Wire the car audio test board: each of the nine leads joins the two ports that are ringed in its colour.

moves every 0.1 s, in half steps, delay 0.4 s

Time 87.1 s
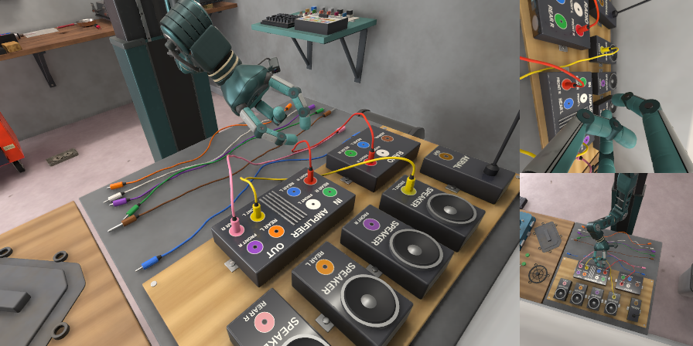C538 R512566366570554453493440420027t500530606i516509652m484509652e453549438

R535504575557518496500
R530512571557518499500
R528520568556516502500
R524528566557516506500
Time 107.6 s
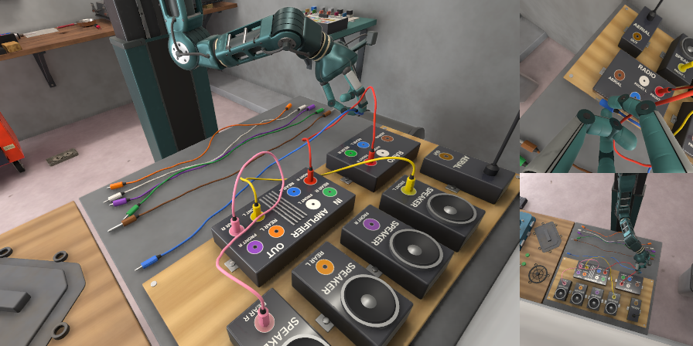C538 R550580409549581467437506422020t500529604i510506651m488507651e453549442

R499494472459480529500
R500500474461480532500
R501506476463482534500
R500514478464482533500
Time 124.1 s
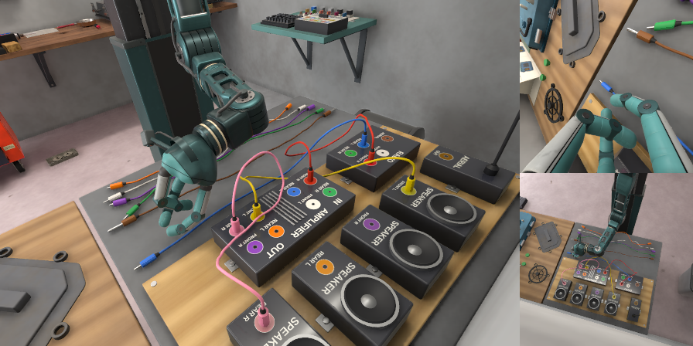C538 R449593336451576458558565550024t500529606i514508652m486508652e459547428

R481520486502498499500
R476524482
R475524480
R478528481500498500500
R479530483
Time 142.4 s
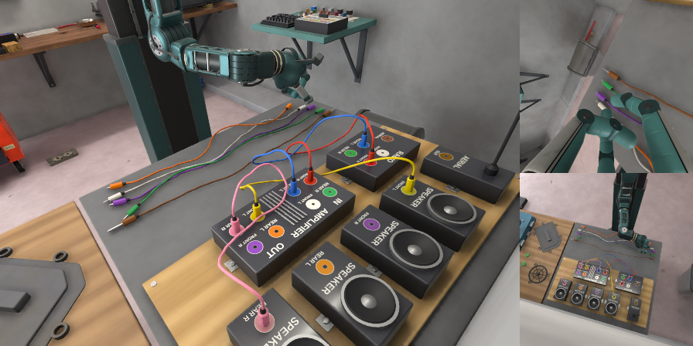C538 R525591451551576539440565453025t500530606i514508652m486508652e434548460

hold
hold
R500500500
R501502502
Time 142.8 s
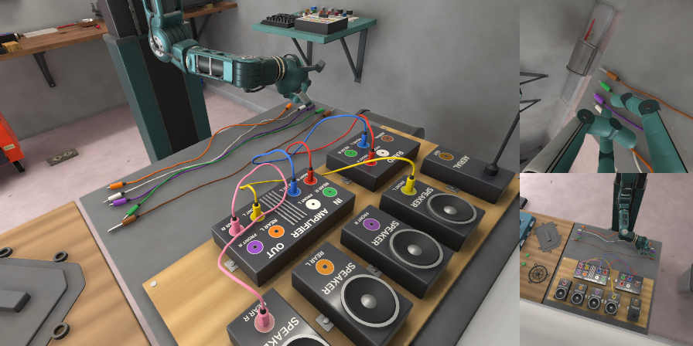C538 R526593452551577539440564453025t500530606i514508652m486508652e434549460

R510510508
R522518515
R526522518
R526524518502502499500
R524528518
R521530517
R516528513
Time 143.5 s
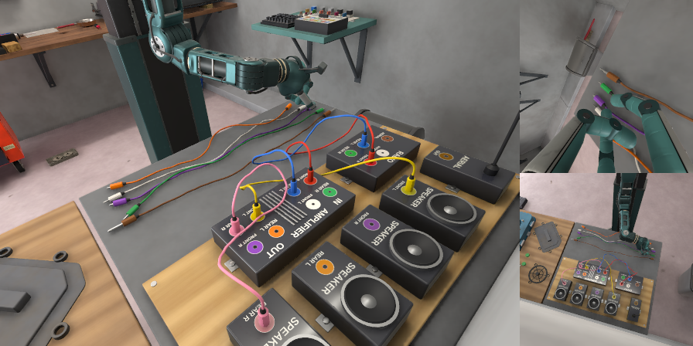C538 R528595453550577539440564452025t500529606i514508652m486508652e435549459

R511524510
R506518506
R503512501
R500508500i499500501m500500501
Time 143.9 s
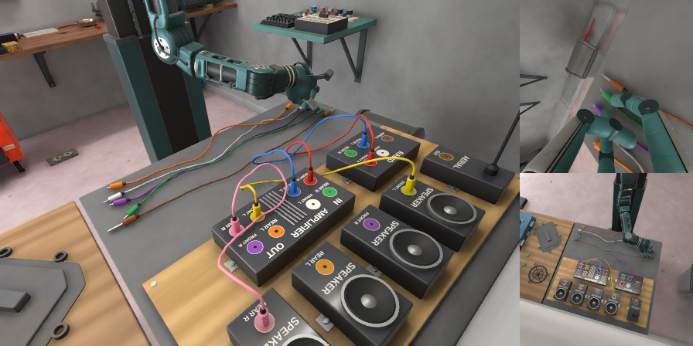C538 R534601458551576540440565453025t500530606i514508652m486508652e438549456

Ri500500502
Ri501501503m498501503
Ri503501503m497502503
Ri504502503m496503503
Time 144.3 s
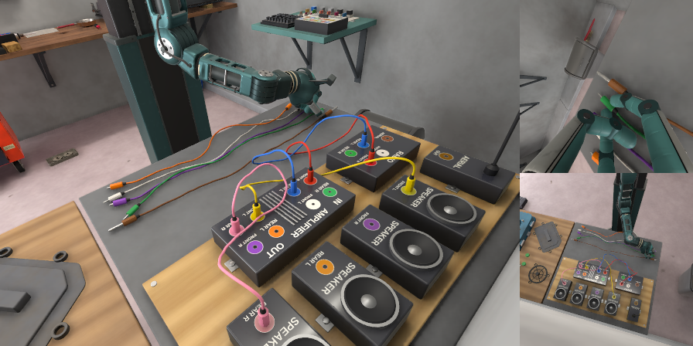C538 R535604459552576540440565454023t500530606i513508651m487507652e439549455

R501508502t500500499i506503502m494503502
Ri486492491m515492491
Ri484491490m516491490
hold
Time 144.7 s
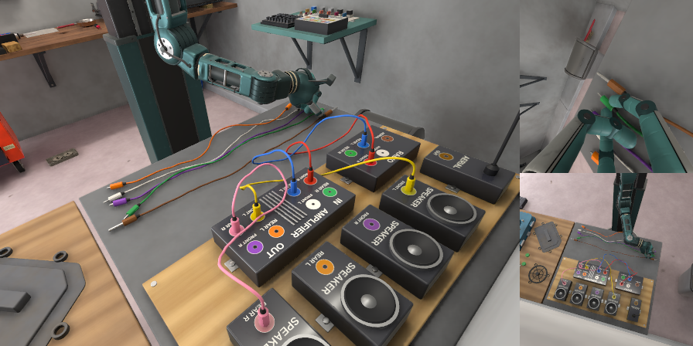C538 R535604458552576540440565454022t500529606i512507653m488507653e439549455

Rt500500501i487493493m513493493
Ri487493493
hold
hold
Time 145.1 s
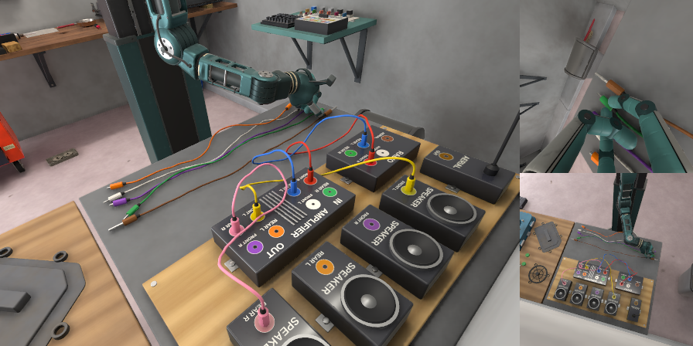C538 R535605459551576539440565453019t500530605i510506651m489506651e439549455

hold
hold
hold
R499484498492494498500
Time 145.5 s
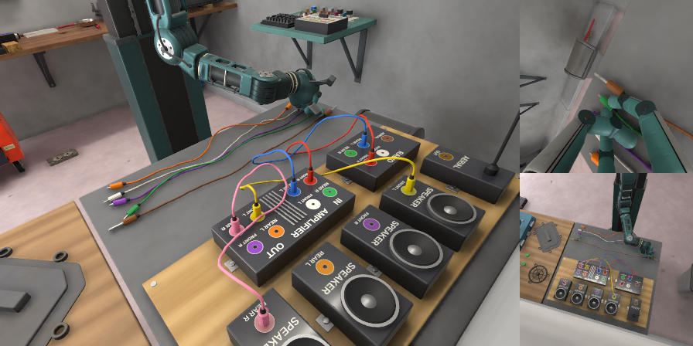C538 R535605459551576539440565453019t500529607i510506651m489506651e439549455

R501462494482490495500
R503438483472486487500
R504424473463480484500
R506416462457478482500
R510414453453476483500
R511418445450476482500
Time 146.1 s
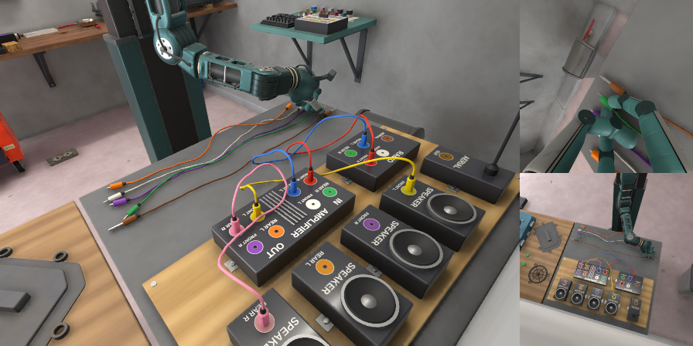C538 R535599458552578535444562445019t500530606i510506652m489506652e438549456

R512424442450476482500
R511432440450474485500
R509438437449474488500
R508450432450474490500
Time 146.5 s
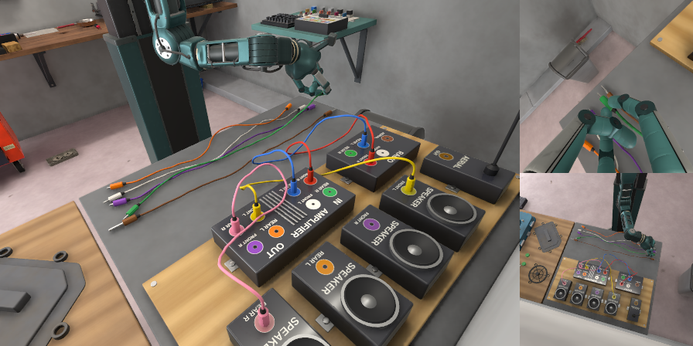C538 R537582448558579518463546419019t500529607i510506652m489506652e440549455

R509462430450474492500
R508476428449474495500
R506488425448474498500
R503500421448474501500
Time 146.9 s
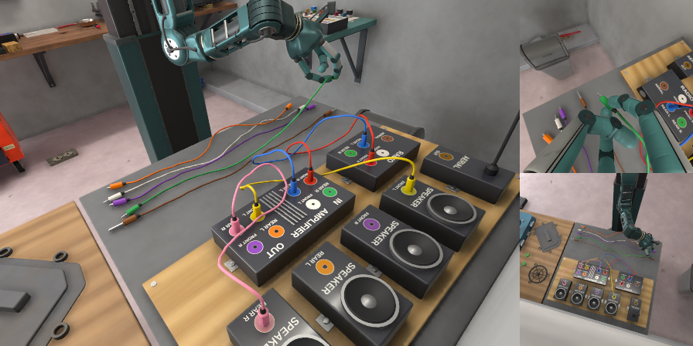C538 R539567435565576501483515403019t500530606i510506652m489506652e448549450

R501508421449474502500
R499516422449472507500
R497524423449472510500
R496530428450472511500
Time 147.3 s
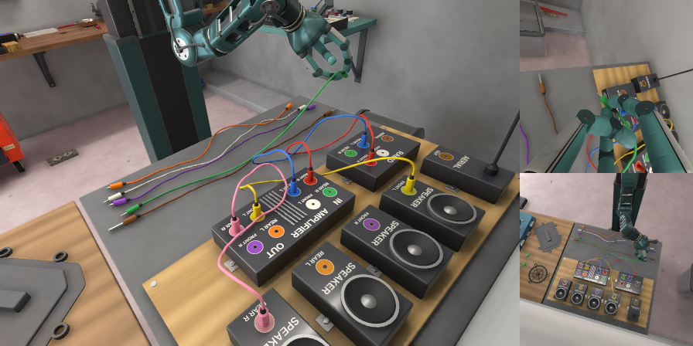C538 R541563418569571486503478403019t500530606i510506652m489506652e455548444

R492534433449472514500
R490540437451472516500
R490546444452474517500
R491548458459476517500
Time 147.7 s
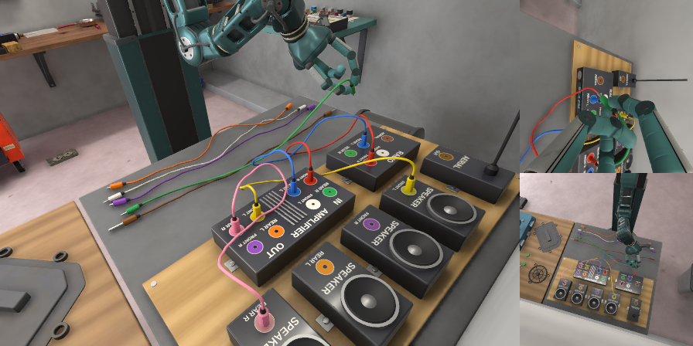C538 R540567401570567475523445420019t500530606i510506652m489506652e459546440

R494546473467480515500
R496538486478486510500
R497530495484492505500
R500516500492496503500
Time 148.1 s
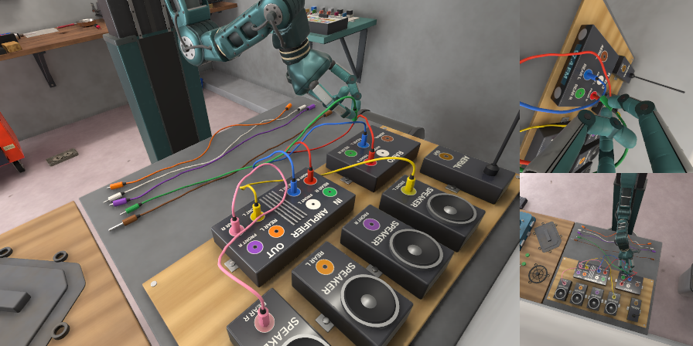C538 R539575389569564467542427446019t500530606i510506652m489506652e459546440

R500508500497498502500
hold
hold
hold
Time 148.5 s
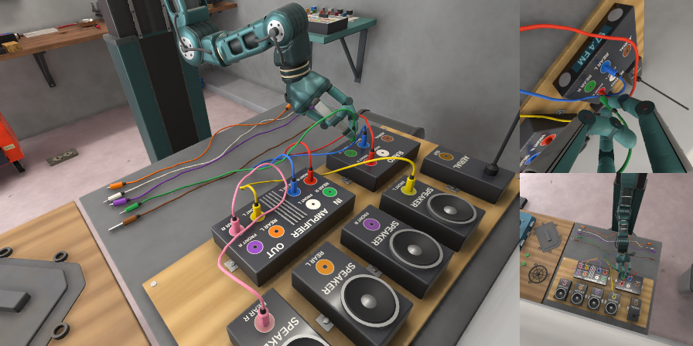C538 R538583385568563462553422467019t500529607i510506652m489506652e457547442

R501508502
R503516501497500499500
R501518502
R500516500
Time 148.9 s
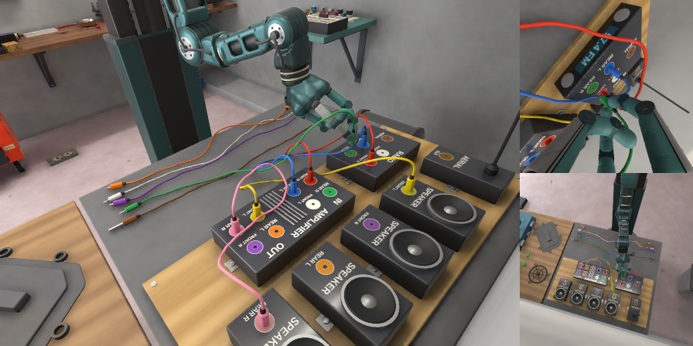C538 R538584385568563462554422468019t500530606i510506652m489506652e458547442

R500512500
R500510500
hold
hold
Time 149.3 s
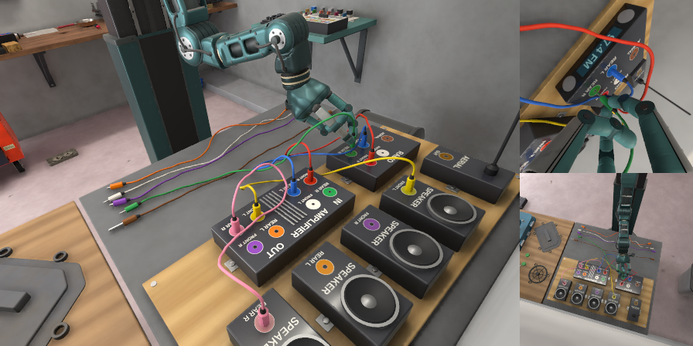C538 R538587385568562462554422469019t500530606i510506652m489506652e457547442

hold
hold
R500504500
R500508500
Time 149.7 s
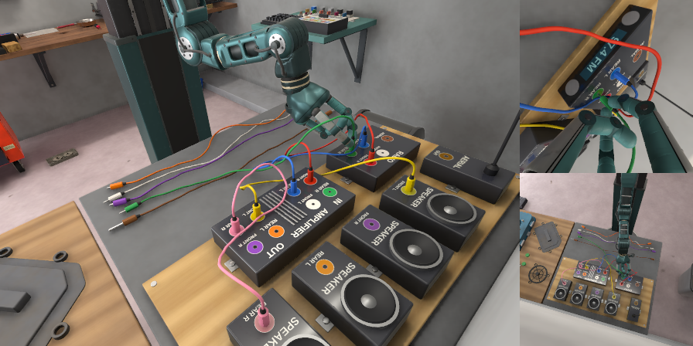C538 R538588385568562462554422469019t500530606i510506652m489506652e457547442

R500512500
R500516500
R502516499
R500518500
R500518500
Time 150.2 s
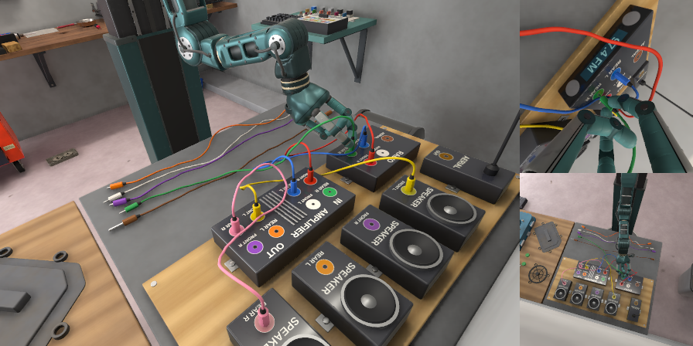C538 R538589385568562462554422469019t500530606i510506652m489506652e457547442

R500518500
hold
hold
hold
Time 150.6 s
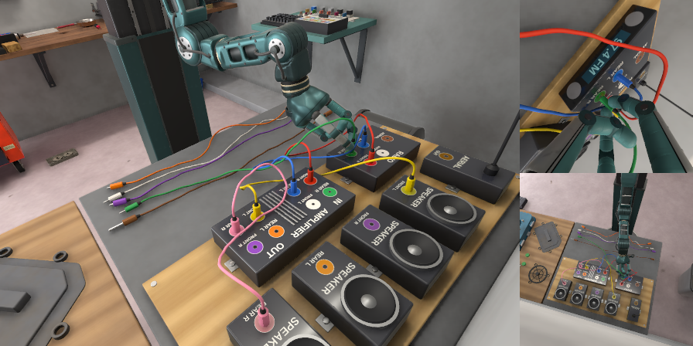C538 R538590385569561461553421469019t500530606i510506652m489506652e456547443

R500514500
R500516500
R500518500
hold
R500508500
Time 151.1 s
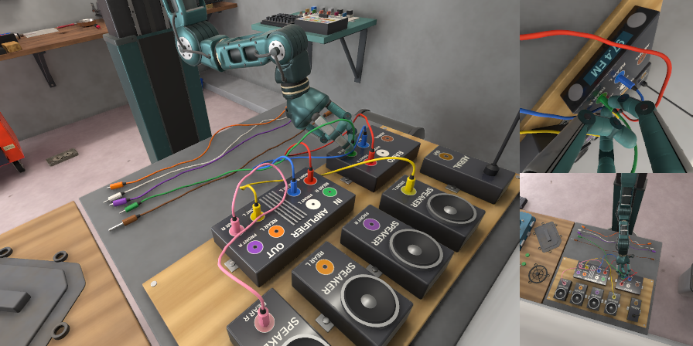C538 R538591385569561461553421469019t500530606i510506652m489506652e456547443

R500502500
R502502499
R502502499
hold
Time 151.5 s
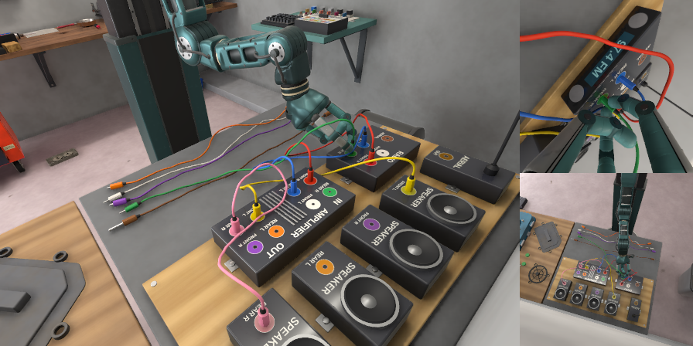C538 R538591385569561461553421469019t500529607i510506652m489506651e456547443

hold
Ri506503500m494503500
Ri508505499m492505499
Ri508505499
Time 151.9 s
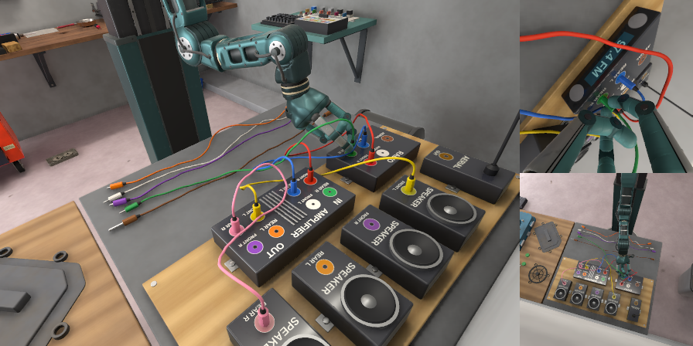C538 R538591385568562462554422469019t500530606i510506652m489506651e456547443

Ri504503500m495503500
Ri499499501m501500501
Rt500500498i496498502m503498502
hold
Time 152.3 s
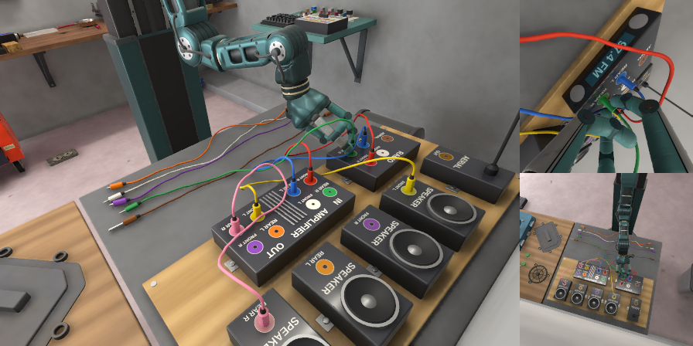C538 R538592385568562462554422469026t500530606i515509651m485509650e456547443

hold
hold
R487492506m501499500
R474482519501500502500t500500501
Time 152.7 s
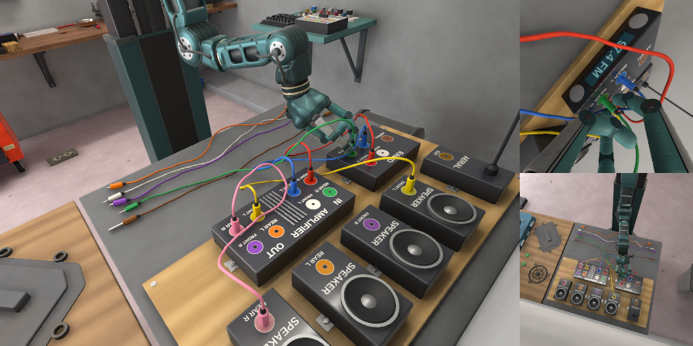C538 R538591385568562462554422469027t500530605i516509652m484509652e457547443

R479468552506500513500
R493452576510498522500t500500502
R491436559494490520500
R474430526474482515500
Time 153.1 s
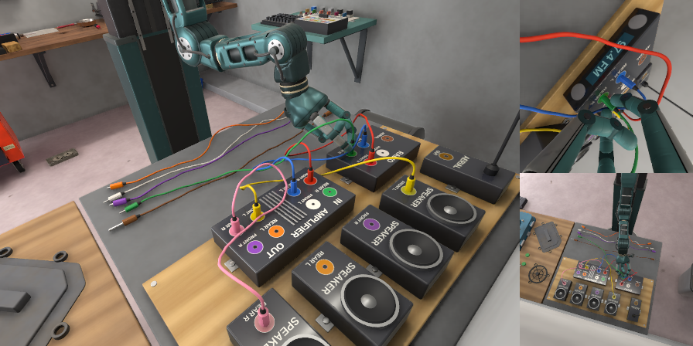C538 R535590387568563462554422468025t500530605i514508653m486508652e455548444

R448444498462478515500
R424460478459476522500
R405468469461478528500
R397470467463480534500
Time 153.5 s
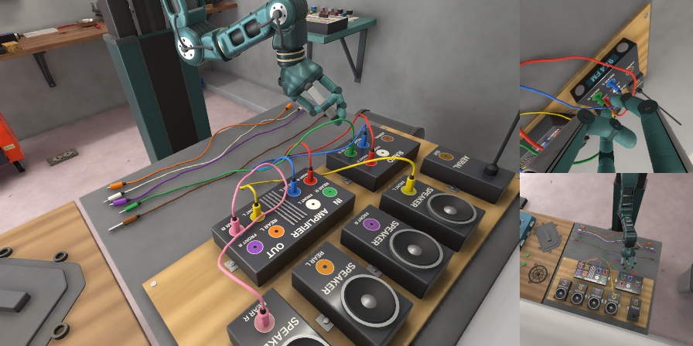C538 R532578398561570462566429476025t500530607i514508653m486508652e454548447

R394474469468482538500
R392478470473482542500
R390482471477484546500
R389488473482484550500
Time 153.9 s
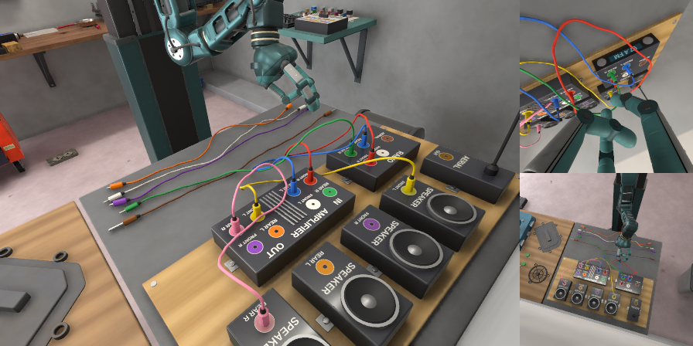C538 R513570392555569453580441508024t500530607i514508653m486508652e445549452

R393498475486484552500
R394504476490486554500
R399510478495488554500
R402516478497490554500
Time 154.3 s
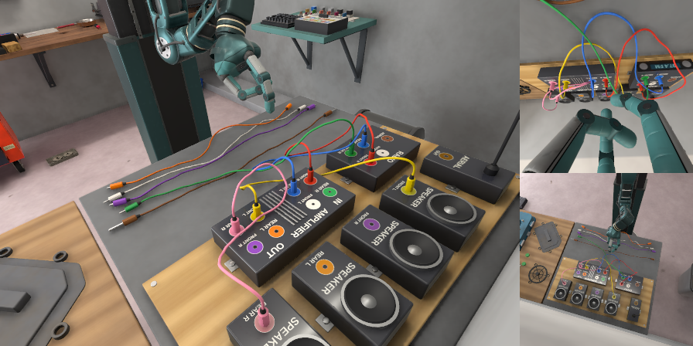C538 R489566386538576447592472527025t500530607i514508653m486508652e438549457

R405524479500490555500
R406530478505492554500
R411538477507494555500
R415544477509494554500
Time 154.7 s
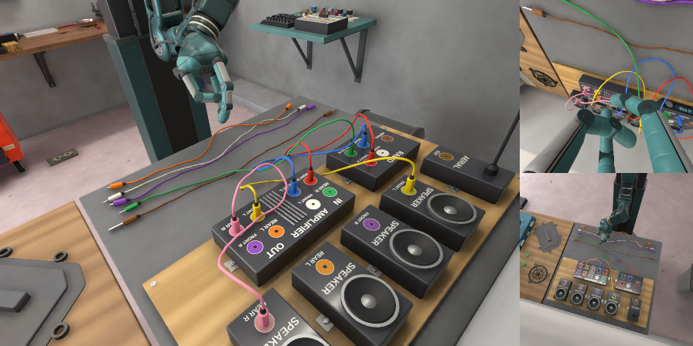C538 R469567382516583446593505536024t500530607i514508653m486508652e434548461

R419554474510496556500
R423562474511498553500
R439564476511498543500
R458564480509498532500
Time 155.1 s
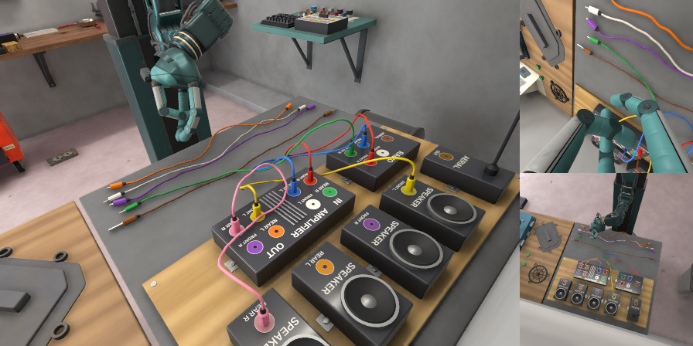C538 R446575377482585451580542543025t500530607i514508653m486508652e434548466

R476552485506500520500
R486534490503500512500
R492518496
R498508497501500502500
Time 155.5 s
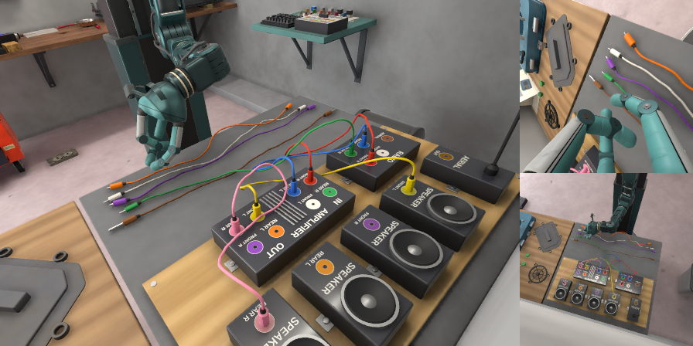C538 R432588372456579457562562549024t500530607i514508653m486508652e437548464

hold
R500502500
hold
hold
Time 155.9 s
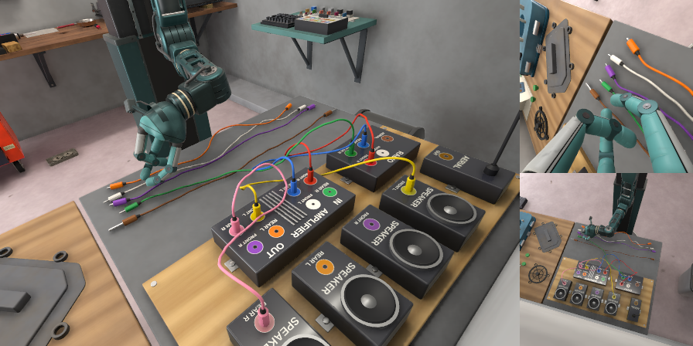C538 R430593371451577458558564550025t500530607i514508653m486508652e438549462

R491508494
R481518486
R477522484
R477522484
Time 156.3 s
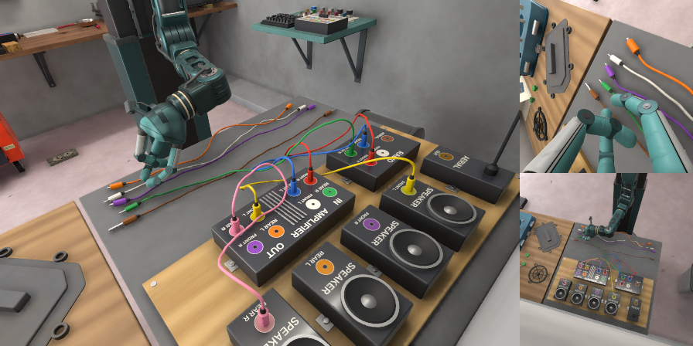C538 R430593371451577459559564550025t500530607i514508653m486508652e438549461

R477526484500502500500
R479530483
R484530487
R489526490
